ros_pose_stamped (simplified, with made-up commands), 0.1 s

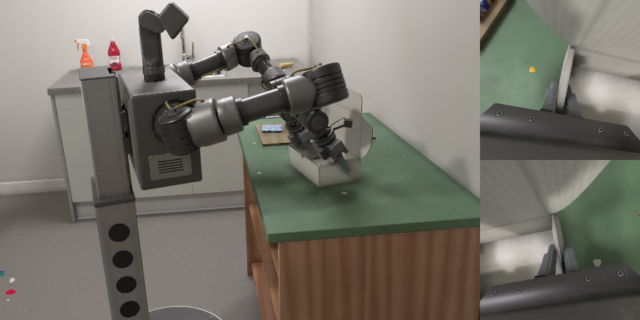R 606 -138 49, 53 -1 -85, 3 -100 3, 16. L 600 85 28, 49 6 -87, 3 -100 -5, 13. Base. Camera -155 -1461 652, 28 89 -35, 95 -31 -4
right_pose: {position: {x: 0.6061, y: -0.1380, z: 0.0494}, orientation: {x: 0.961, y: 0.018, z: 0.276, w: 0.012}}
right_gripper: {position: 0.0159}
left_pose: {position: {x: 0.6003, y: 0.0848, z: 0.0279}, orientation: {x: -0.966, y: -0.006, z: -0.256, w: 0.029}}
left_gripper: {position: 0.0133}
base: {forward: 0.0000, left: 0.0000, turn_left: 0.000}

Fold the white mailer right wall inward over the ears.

right_pose: {position: {x: 0.6086, y: -0.1452, z: 0.0345}, orientation: {x: 0.963, y: 0.019, z: 0.267, w: 0.028}}
right_gripper: {position: 0.0113}
left_pose: {position: {x: 0.6029, y: 0.0845, z: 0.0206}, orientation: {x: -0.964, y: -0.005, z: -0.266, w: 0.030}}
base: {forward: 0.0000, left: 0.0000, turn_left: -0.001}
